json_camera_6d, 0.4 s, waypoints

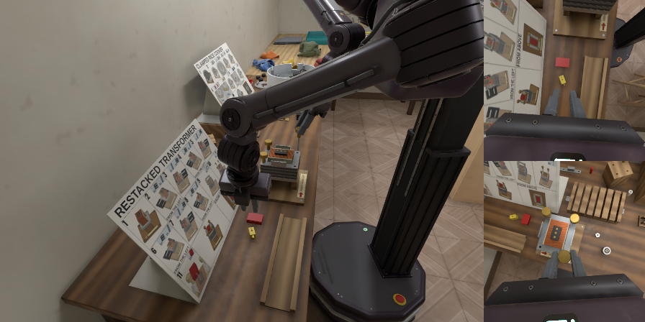R 187 -104 863, -37 78 50, -8 -56 82, 23. L 20 116 686, 13 64 75, 96 10 -25, 20. Base. Camera 629, -6 -82 -57
{"right": {"position": [0.187, -0.104, 0.863], "rotation": [-0.928, -0.262, -0.266, -0.077, -0.563, 0.823], "gripper": 0.023}, "left": {"position": [0.020, 0.116, 0.686], "rotation": [0.240, -0.758, 0.606, 0.962, 0.104, -0.251], "gripper": 0.020}, "base": [0.000, 0.000, 0.000]}

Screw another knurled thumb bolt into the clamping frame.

{"right": {"position": [0.188, -0.097, 0.867], "rotation": [-0.927, -0.262, -0.267, -0.077, -0.564, 0.822], "gripper": 0.000}, "left": {"position": [0.020, 0.116, 0.686], "rotation": [0.240, -0.758, 0.607, 0.962, 0.104, -0.251], "gripper": 0.020}, "base": [0.000, 0.000, 0.000]}
